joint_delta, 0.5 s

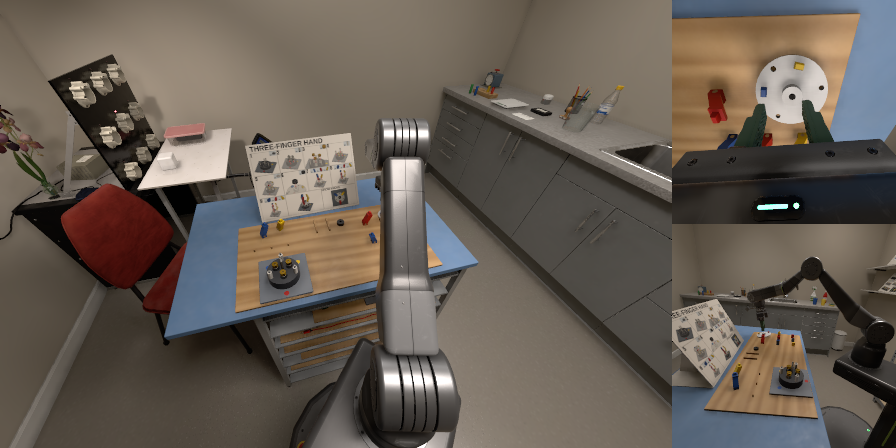R joints -30 61 47 -3 80 -19, 658 260 76, -11 -12 -99, 76 -64 0, 42. Torso joints 468. Base. Head 31 43. Camera -96 45 676, 62 38 -68, 52 -85 0

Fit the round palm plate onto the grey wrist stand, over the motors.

R507516473496512494500 B500500500
